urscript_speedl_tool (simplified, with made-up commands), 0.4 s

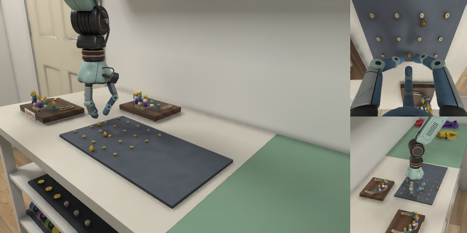R -219 247 688, 0 100 1, -95 1 -33, 23, tips 0 -19 147, 17 9 147, -16 10 147. Base. Camera 303, 1 35 94, 100 -4 0

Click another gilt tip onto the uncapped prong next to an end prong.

speedl(in_tool([0.005, 0.002, 0.051, 0.00, 0.00, 0.00]), a=5)
rq_move(214)
set_thumb([0.000, 0.000, 0.000])
set_index([0.000, 0.000, 0.000])
set_middle([0.000, 0.000, 0.000])
set_base([0.000, 0.000, 0.000])
